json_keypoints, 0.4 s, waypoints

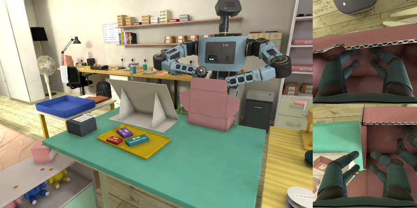R 398 -72 88, 46 -5 -89, 7 100 -2, 24, tips 19 -21 131, 19 20 131, -19 20 131, -19 -21 131. L 385 58 21, 6 -8 -100, 22 97 -6, 28, tips 19 22 131, 19 -22 131, -19 -22 131, -19 22 131. Base. Camera 1484 315 493, -81 -49 -32, -51 86 -3
{"right": {"points": [343.2, -65.6, 195.0, 396.4, -93.9, 88.9, 399.3, -49.5, 87.8], "thumb": [18.9, -20.5, 131.0], "index": [18.6, 20.1, 130.8], "middle": [-18.6, 19.9, 130.5], "ring": [-18.6, -20.9, 130.7]}, "left": {"points": [377.5, 67.0, 140.3, 390.6, 81.2, 19.4, 379.9, 34.6, 22.3], "thumb": [19.0, 22.2, 131.3], "index": [18.6, -21.9, 131.1], "middle": [-18.6, -21.8, 131.3], "ring": [-18.6, 22.4, 131.4]}, "base": [0.0, 0.0, 0.000]}

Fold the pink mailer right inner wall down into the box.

{"right": {"points": [376.2, -88.5, 217.0, 389.3, -112.5, 97.9, 392.4, -65.7, 98.0], "thumb": [18.9, -21.1, 131.3], "index": [18.6, 21.1, 131.2], "middle": [-18.6, 21.8, 131.1], "ring": [-18.6, -21.4, 131.2]}, "left": {"points": [374.7, 69.6, 127.9, 388.6, 82.7, 6.7, 377.5, 32.6, 10.9], "thumb": [19.1, 26.1, 134.1], "index": [18.6, -22.6, 130.8], "middle": [-18.6, -22.8, 130.7], "ring": [-18.6, 22.5, 131.3]}, "base": [0.1, 0.0, 0.000]}
